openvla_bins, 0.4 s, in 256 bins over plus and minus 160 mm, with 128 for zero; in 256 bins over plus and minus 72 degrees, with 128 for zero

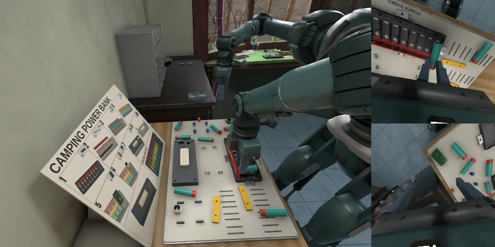R 172 -143 916, 6 85 52, -32 51 -80, 110. L 167 130 609, 6 85 52, 12 51 -85, 17. Base. Camera 499, -5 -85 -52

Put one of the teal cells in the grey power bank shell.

128 128 128 128 128 128 255 134 131 132 128 134 132 0 128 128 128
